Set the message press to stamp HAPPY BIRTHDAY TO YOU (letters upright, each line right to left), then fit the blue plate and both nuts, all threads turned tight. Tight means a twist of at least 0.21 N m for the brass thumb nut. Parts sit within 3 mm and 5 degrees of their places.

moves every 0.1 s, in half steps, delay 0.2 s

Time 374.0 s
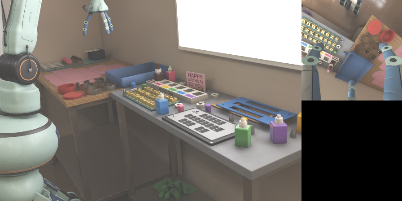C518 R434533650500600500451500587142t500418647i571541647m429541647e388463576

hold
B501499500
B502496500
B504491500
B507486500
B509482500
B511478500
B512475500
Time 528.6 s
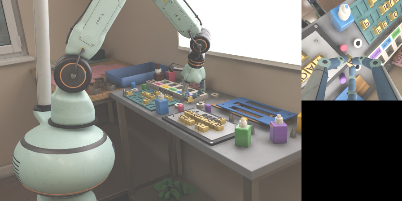C518 R530596556483592536564483575017t500481646i508505642m483512646e482476523

R549502410496500499500t500508497i499500500m507490496
R549502410t500507497i501500500m506491496
R544504419t500508497i500499500m507490496
R535510435498500500500t500507497i501500500m506491496
R523520457t500505498i504503502m503493498
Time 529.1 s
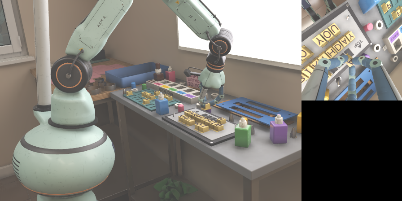C518 R543597531483592534564484575017t500481646i509505642m482511646e490481514

R513530479t500504498i505503502m502494498
R503526495
R500512500
R500502500t500504499m504495498
hold
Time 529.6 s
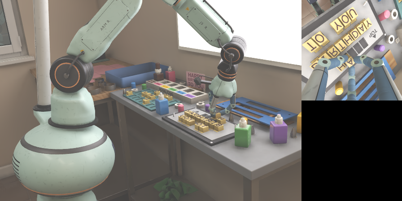C518 R547602523482593533564485575022t500481646i513507644m480511646e494485511

hold
R498504498501494496500
R495506497503488493500
R497506496503490495500
R500506500
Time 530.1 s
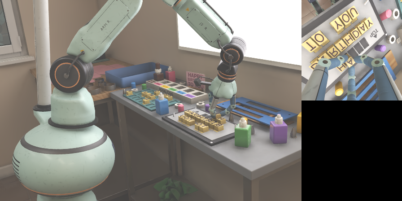C518 R547603522483593533561483577022t500481647i514508644m480511646e494485511

R502504502
R502502502
R500502500503500493500
R496502499506498489500
R496500499504498491500m505496497
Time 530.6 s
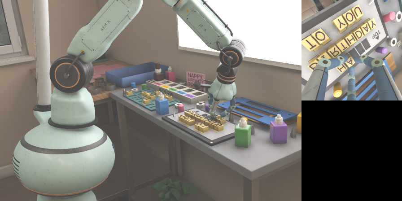C518 R547604522484593534558481579022t500480647i514508644m481511646e494485510

R498500500504500497500
R500502500509500503500
R501504496513500506500
R503506493516500509500i499500500m505495498
R505506493514500510500
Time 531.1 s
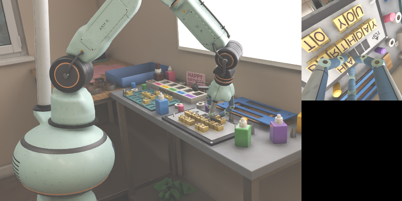C518 R546604522487591540557474578022t500480647i514508644m481511646e495486508

R504502497509500504500
Ri501500500m504495498
hold
hold
R500502500t500502499i499500500m503497499
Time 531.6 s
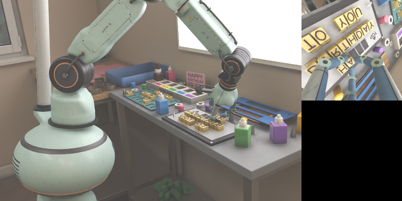C518 R547605521483586547558470576022t500481647i513508644m481511646e498489506

Rt500499500i499500500m501500500
Rt500498500i501501500m498501500
R500500500t500496500i504502500m496502500
Rt500493500i506503501m494502500
Ri507504502
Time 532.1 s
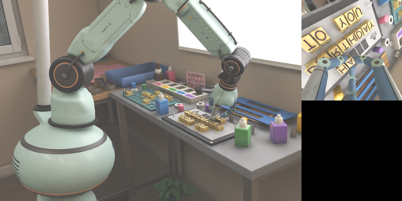C518 R547605521483586547558470576024t500479647i514508644m480513646e498489506

Rt500494500m500499500
Rt500494501i504502502m501499500
Rt500494501
Rt500493501
Rt500493502i501501500
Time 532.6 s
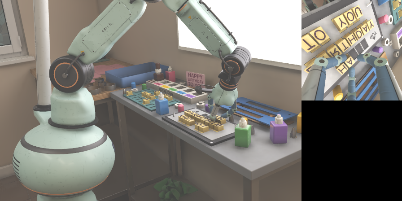C518 R547605522483586547558470576034t500476645i522512646m477513646e498489506

R500500498t500492502
R500500500
Rt500492502
R498492500t500493502
R498476500
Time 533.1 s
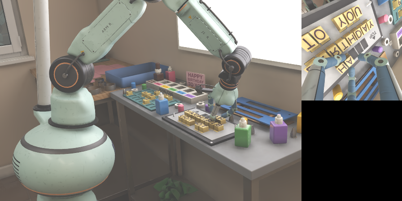C518 R547605522483587547558470576037t500474646i523513647m477513646e498489506

R490466512t500499500i498499499m502499499
R476464537498502500500t500507498i494496498m506497498
R462470562t500512497i490494496m510494496
R453478578498502502500t500501500i501500501m499501501
R448484585498502502500t500501500i499499500m501499500
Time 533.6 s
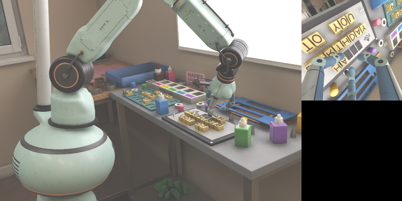C518 R544597527484587547559471575032t500473646i519511645m480512645e491482510

R448486585498502500500t500498501i505503502m496502502
R448486585498502500500
R448484583498502502500t500500501
R448484583498502502500
R448486585498502500500m499501501
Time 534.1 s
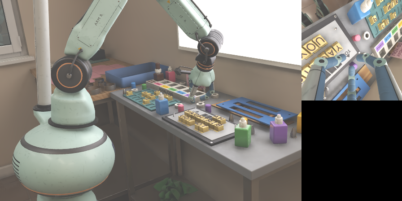C518 R530593550484588545561473575031t500475646i520512646m480511646e480474521

R444490583498500500500
R439498578498500502500
R436506573498502502500
R433516567498502500500
R439524554498502500500
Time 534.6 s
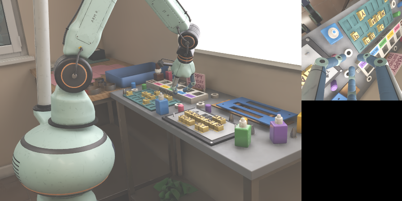C518 R515591573483589543562476575033t500475647i521512646m479512647e470470528

R452534539
R470540524
R486538513
R497526505
R500512500
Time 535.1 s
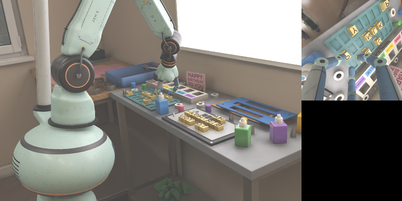C518 R502600584484589541563477574033t500475647i521512646m479513647e471472535

hold
hold
hold
R500508500
R498514498498500500500
